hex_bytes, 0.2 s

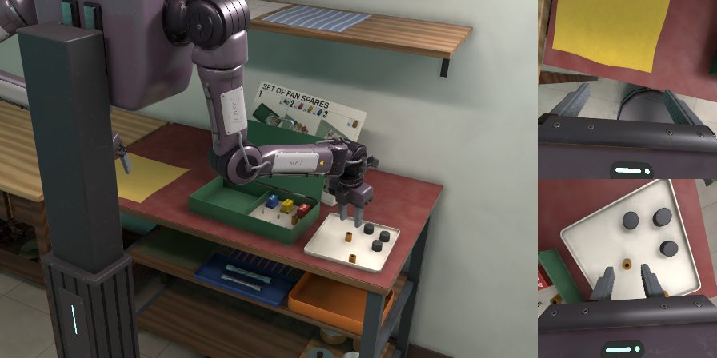R 248 848 1398, 12 99 12, 71 0 -70, 40. L -435 785 1558, 12 93 34, 95 0 -32, 110. Base. Camera 1702, 1 46 89, 100 -3 0

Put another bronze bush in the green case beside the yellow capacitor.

7FD7FC808800800800A3D800800800800800800000800800800
